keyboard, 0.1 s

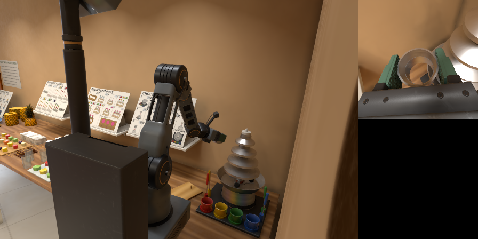R 223 395 1064, 79 37 48, 52 0 -86, 57. Base. Camera 727, 1 28 96, 100 -4 0

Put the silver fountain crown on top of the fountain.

> d15 r22 s8 e3 x10
